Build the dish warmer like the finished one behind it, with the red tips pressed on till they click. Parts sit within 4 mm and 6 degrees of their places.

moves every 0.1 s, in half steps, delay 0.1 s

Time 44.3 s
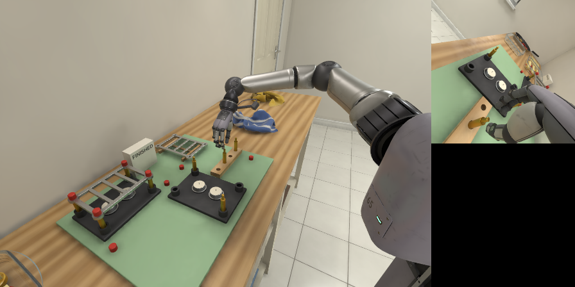C531 R505596410500600499446500416025t513520604i520558606m505558605r491534555e586541419

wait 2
R501516496
R501536496
R503554494
R501558496
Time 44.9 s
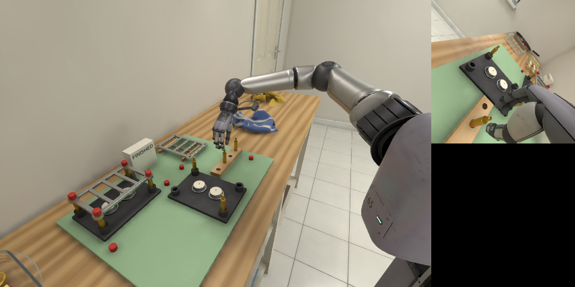C531 R505597410500600500446500416025t513520604i520558606m505558605r491534555e586542419

R503552497
R501542499t500504500i500494500m500496500
R499526499t500505500m500495500
R500514497t500505500i500493500m500495500
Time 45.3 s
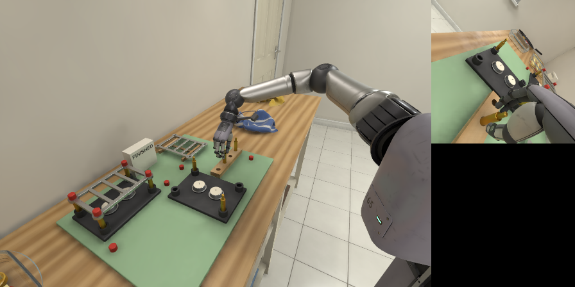C531 R505607410500600500446500416025t513520604i520558606m505558605r491534555e585543419

Rt500504500i500493500m500495500
R501502499t500504500i500493500m500495500
R501500499t500504500i500493499m500495500
Rt499500500i500497499m500495500
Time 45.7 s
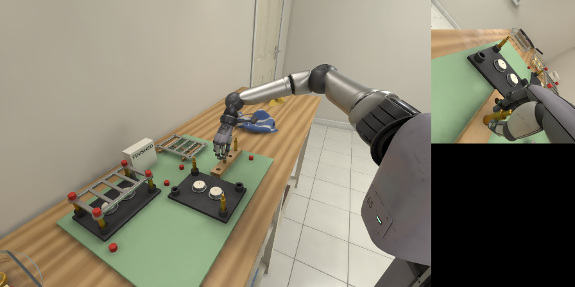C531 R505609410500600500446500416012t513526605i520549606m505552605r491534555e584544419

Rt500499500
Rt500506498i499496499m500498499
Rt501512497i499495499m500498498r500500498
Rt501512497
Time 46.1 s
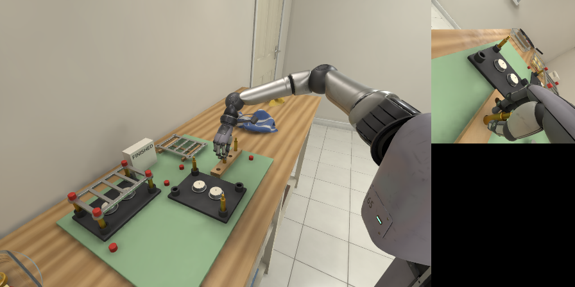C531 R505610410500600500446500416008t513526605i520546605m505547606r491534555e584544419

Ri499495498m499496498r500500497
Ri498494498
R500486497r500500498
R500464497t502509497m500495498r500500498
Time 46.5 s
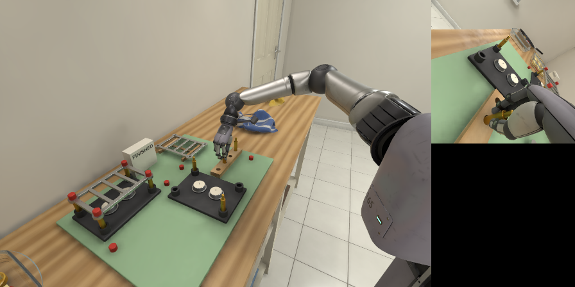C531 R505610410500600500446500416006t512528604i521545606m505549605r491534552e584544419

R503440486
R510424465r500501498
R522428434499498501500
R529444407t502511496i498493497m500494497r500501498
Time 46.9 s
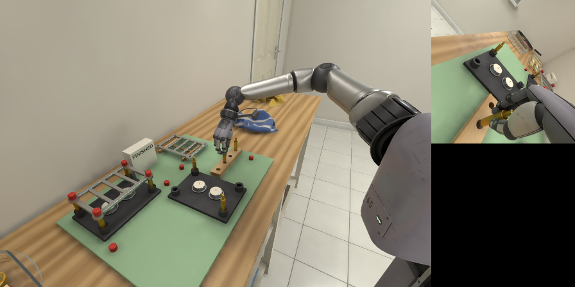C531 R505604409500600500446500416006t512528604i520545606m505548605r491534551e587543419

R534464390497500503500t502512496r500501498
R536480380496500501500t502513496
R537494384496500501500r500501498
R533508394496500501500
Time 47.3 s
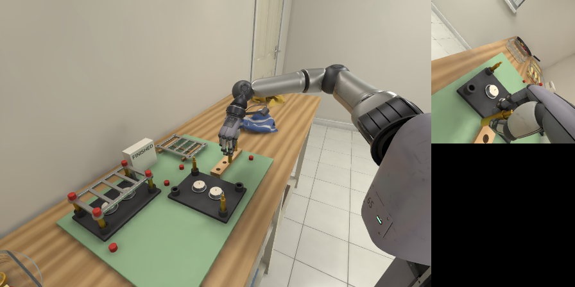C531 R510595392499600499446498416005t512528604i520545606m505548605r491536548e594545419

R526520415
R517532441
R510532468
R504522484
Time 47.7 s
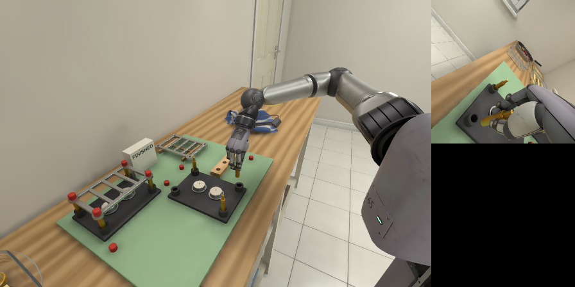C531 R515597376498600497446497416005t512529604i520545606m505548605r491536547e596547419

R501510493499498501500
R500502497
hold
hold
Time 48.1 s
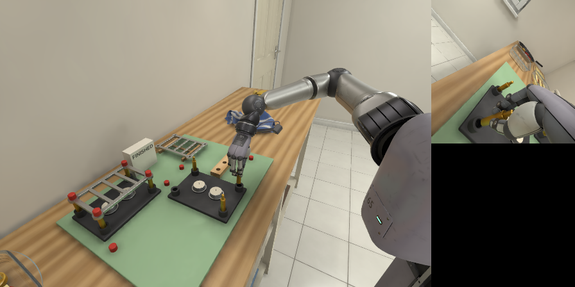C531 R515600375498600496447496415005t512529604i520545606m505548605r491536546e596547419

hold
R500502497503502494500
R500504497506502489500
R499510496506500489500e477490500
R499512496
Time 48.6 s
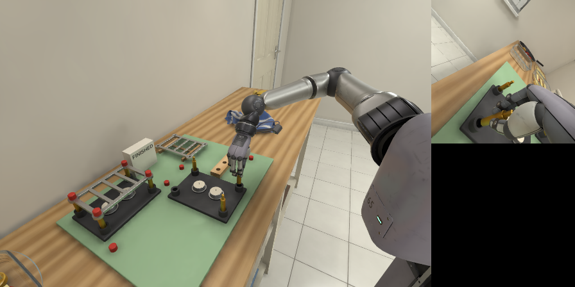C531 R515601375499600497447497415005t512529604i520545606m505548605r491536546e595546419

R500514497
R500512500
R500512500
R500512497
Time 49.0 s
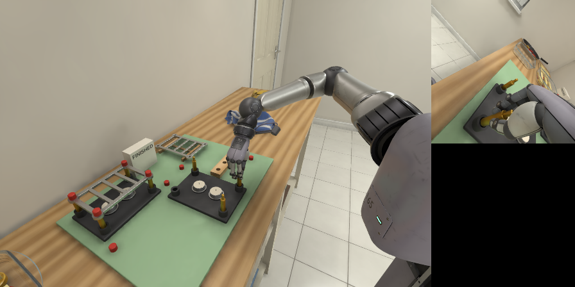C531 R515603375503600499447501415005t512529604i520545606m505548605r491536546e593546419

R500514497
R500514497
R500514497
R500512497
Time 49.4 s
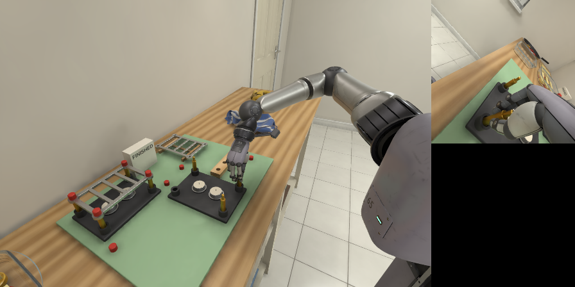C531 R515605375503600499447501415005t512529604i520545606m505548605r491536546e592546419

R500510497
hold
hold
R501500499
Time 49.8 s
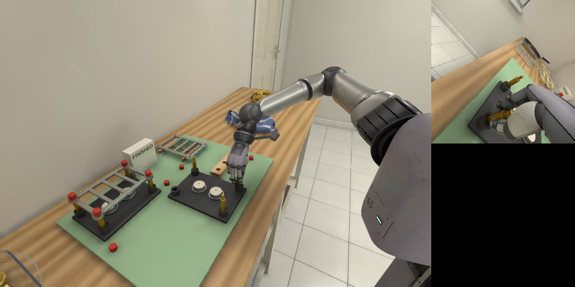C531 R515608374503600499447501415005t512529604i520545606m505548605r491536546e592546419

hold
Rt503513496m499493497
Rt503510497i499494498m500495498
R499498499t501504499i500498499m500498499
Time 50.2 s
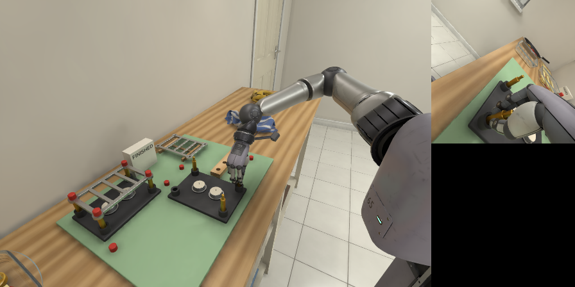C531 R516608375503600499447501415005t512529604i520545606m505548605r491536546e592546419

Rt500499500i500501500m500501500
R499496499t499498500i499502500m500502500
R500494497t499500500i499500500m500501500
R500472497t500499500i500501500m500501500
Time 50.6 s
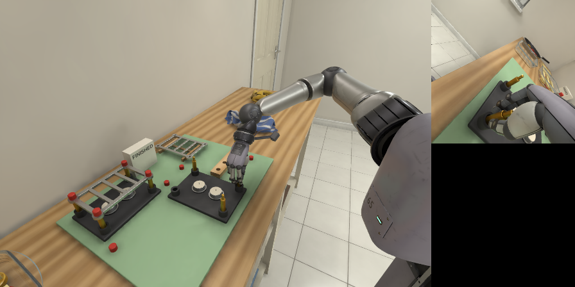C531 R515608375503600499447501415009t513527604i520547606m505549605r491536546e592546419

R500444497t500495500i500507500m500505500r500500501
R499410501500502500500t500491500i500512500m500508500r500499504
R500388508500504500500t500494500r501497505
R501380530501506499500t500498500i500505500r500498506
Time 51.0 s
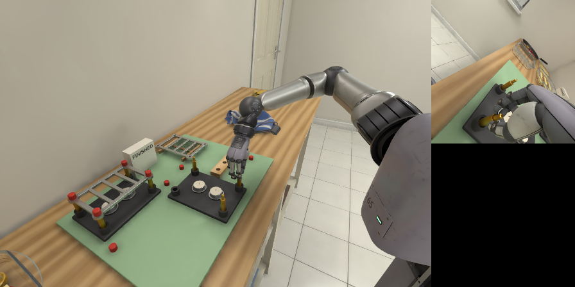C531 R515600375503600499447500415019t512522605i520553606m505554605r491536548e593545419

R501386555501508501500r500499505
R501418589501510501500
R502456616501510501500r500500502
R504496632501512501500
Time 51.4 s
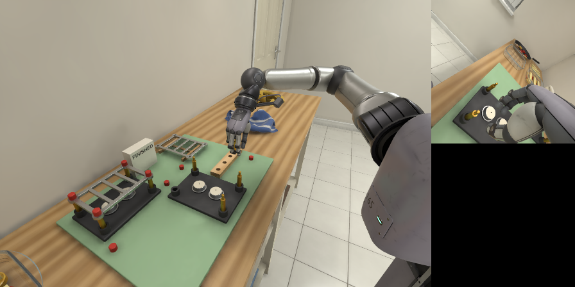C531 R515581383502600499443501418025t512520605i520558606m505558605r491534554e597545419

R502524636501512501500
R502542633501512501500
R501550632501512501500
R502552624503510500500
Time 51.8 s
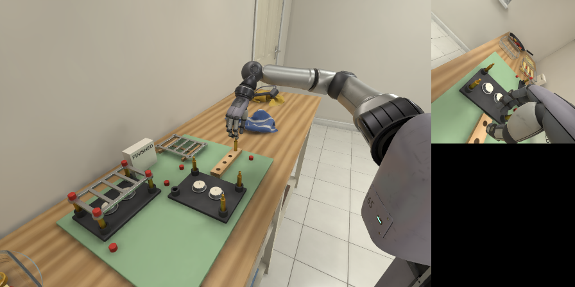C531 R516583405501600499438500422025t512520605i520558606m505558605r491534555e600549419

R502550616503508500500
R502546593503506500500
R501542572503506503500
R500530542
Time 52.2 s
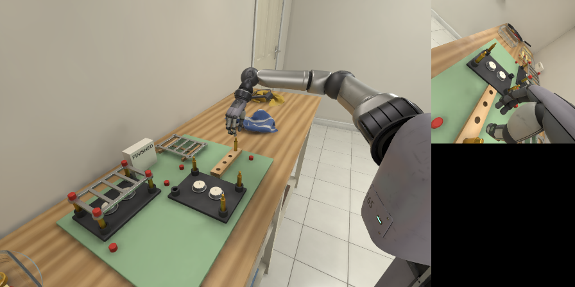C531 R517592425501600499434500425025t512520605i520558606m505558605r491534555e598549419

hold
hold
R500498497501500499500
hold
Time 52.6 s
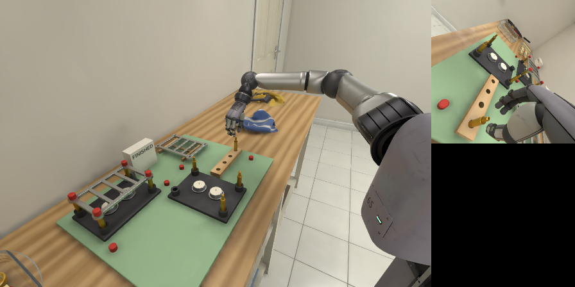C531 R517596431500600500432500426025t512520605i520558606m505558605r491534555e597548419

R500498497
R500508497
R500524497
R500544497
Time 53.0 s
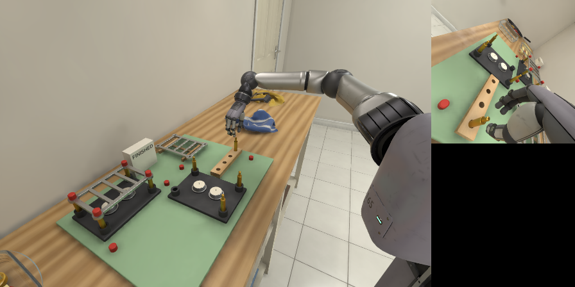C531 R517596431501600500432501426025t512520605i520558606m505558605r491534555e597548419

R501556496
R500558497
R500550497
R500536497t500506500i500493500m500495500
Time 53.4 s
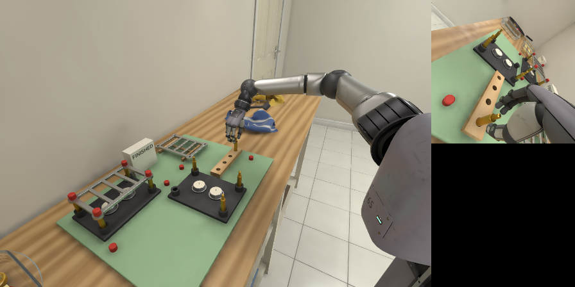C531 R517604431501600500433501426025t512520605i520558606m505558605r491534555e596548419

R500522497
Ri500492499m500495500
Rt500505500i500492499m500495500
Rt500505500i500493500m500495500
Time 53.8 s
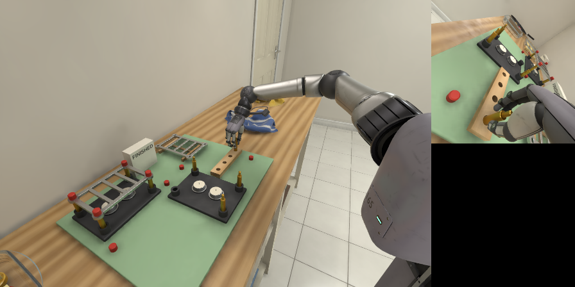C531 R517609431501600500433501426014t512525605i520551606m505553605r491534555e595548419

Rt500505500i500495500m500495500
Rt500500499i499500500m500494500
Ri499501499m500496500
Rt501508498i499494498m500498498
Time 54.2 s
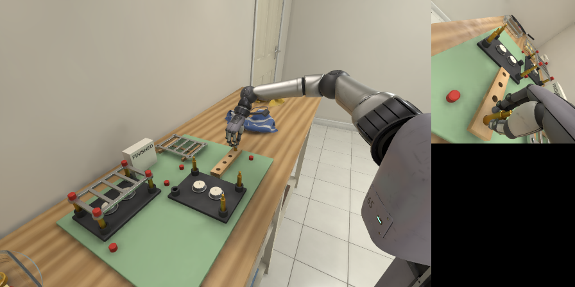C531 R517609431501600500432501426008t512527605i521547606m505549606r491534555e595548419

Rt501514497i499492498m500498498r500500498
Rt501512497
Rt501512497m500496498r500500497
Rt502510497
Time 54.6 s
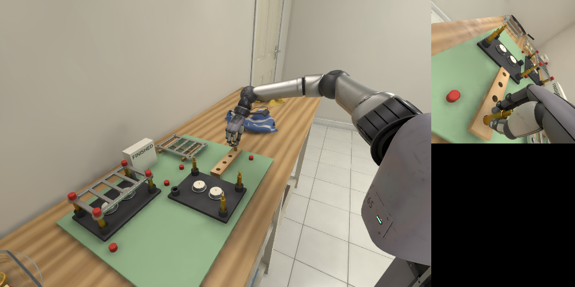C531 R517609431501600500432501426006t512529605i521546606m505548606r491534554e595548419

R500476497r500500498
R499450496r500500498
R489420486499506501500
R476404470499510501500r500500498
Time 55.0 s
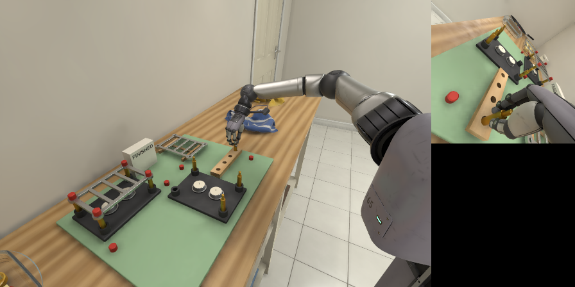C531 R517606431501600500432501426006t512529605i521546606m505548606r491534551e596548419

R456406447499516501500t502512496i498492497m499495497r500501498
R440420425500518500500t502513496m499494497r500501498
R424446409500522500500t502514496i497491497r500501498
R416466398499522501500
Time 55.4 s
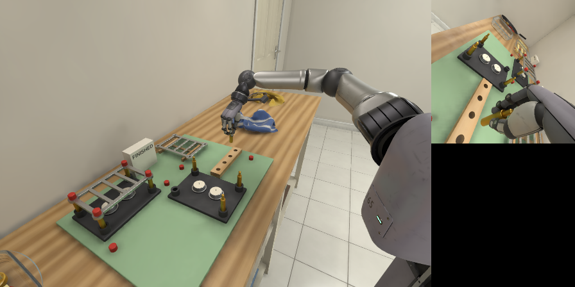C531 R511592424500600500427500432005t512529605i521545606m505548605r491534549e596546419

R413482395497524503500r500501499
R411490393499524504500i498491496e439460490
R411494393499526504500e431456484
R411496393499526504500e424452477
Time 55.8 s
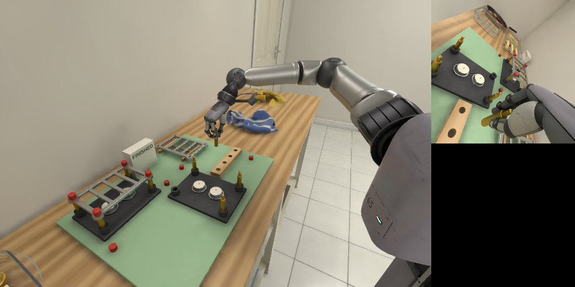C531 R496587407499600499418499442005t512529605i520545606m504548605r491536547e587538418

R411498393497526503500e414444467
R411500393499524501500e408444459
R413510395499524501500
R414520396500522503500
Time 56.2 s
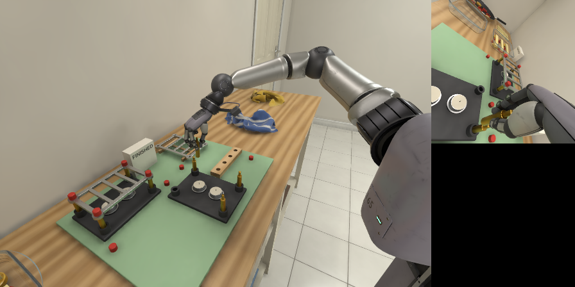C531 R481587390498600499411498455005t512529605i521545606m504548605r491536547e573529413

R427538409500520503500
R440552425499516504500
R461560452499512501500
R478558472499508501500
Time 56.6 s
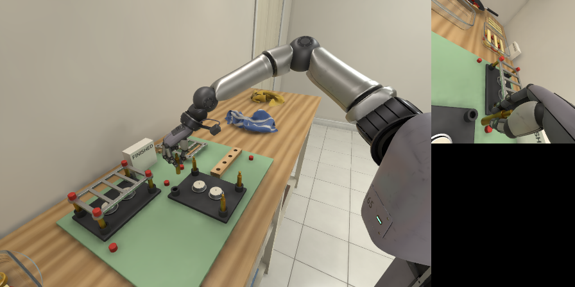C531 R468592375497600499406497466005t512529605i521545606m504548605r491536547e557522403

R492540489
hold
hold
R501500499
